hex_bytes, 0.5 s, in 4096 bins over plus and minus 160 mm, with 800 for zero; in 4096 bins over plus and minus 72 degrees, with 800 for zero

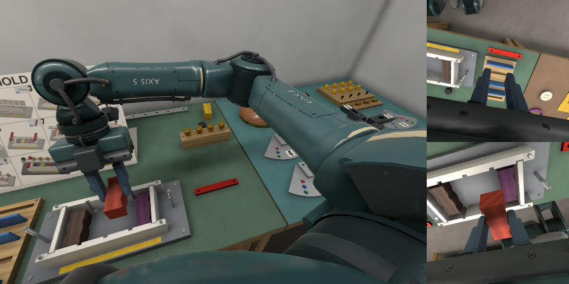R -193 322 195, 10 95 -29, 96 -1 29, 32. L -420 223 4, 0 100 1, -96 0 -29, 24. Base. Camera 465, 0 69 72, 100 0 0

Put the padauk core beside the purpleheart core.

8957509717FD7FE7F9FF2800800800800800800C8C800800800
